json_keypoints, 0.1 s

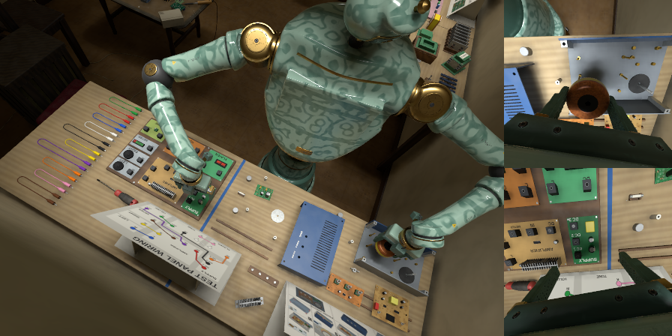R 394 -313 130, 0 1 -100, 0 100 1, 110. L 337 387 119, 0 -1 -100, 38 92 -1, 69. Base. Camera 685 -91 1034, -45 -7 -89, -33 94 10
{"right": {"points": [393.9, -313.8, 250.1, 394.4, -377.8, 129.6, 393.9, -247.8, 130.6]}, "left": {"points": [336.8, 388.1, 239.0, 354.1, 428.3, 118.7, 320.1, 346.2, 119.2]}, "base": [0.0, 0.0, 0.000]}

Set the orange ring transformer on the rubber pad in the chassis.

{"right": {"points": [393.8, -314.0, 250.0, 394.3, -378.1, 129.5, 393.8, -248.2, 130.5]}, "left": {"points": [349.9, 439.6, 242.4, 365.1, 476.0, 122.4, 336.9, 402.4, 122.4]}, "base": [0.0, 0.3, 0.000]}
